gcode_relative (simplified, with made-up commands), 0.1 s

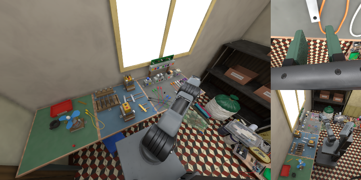R 328 -560 58, 0 1 -100, 23 -97 -1, 32. Base. Camera 12 134 763, 61 -27 -75, -41 -91 0

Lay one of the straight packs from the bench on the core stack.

G91 G1 X0.1 Y0.0 Z-4.0 A-0.2 B0.1 C0.0 S32.2
